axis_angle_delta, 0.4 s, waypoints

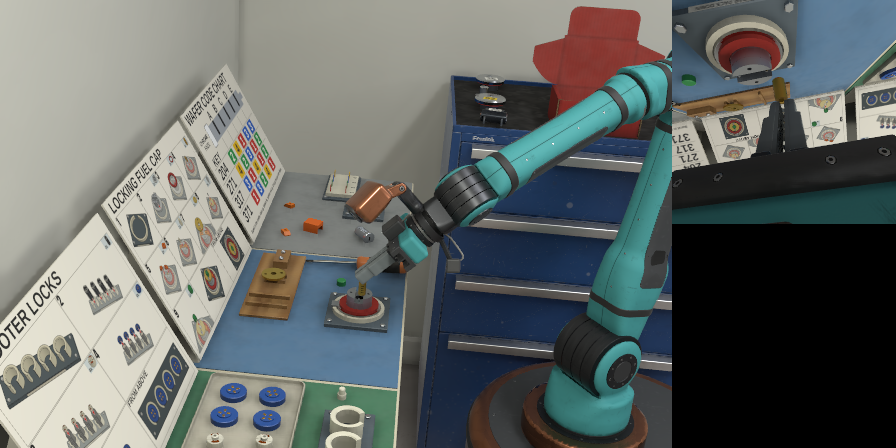R 590 108 897, 72 -9 -69, 15 99 2, 4. Camera 905 1481 1627, -17 -90 -41, -99 16 5

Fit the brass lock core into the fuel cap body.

position: -0.3 -2.6 -1.3; rotation: -0.10 0.07 -0.99 6.0; gripper: 0.0
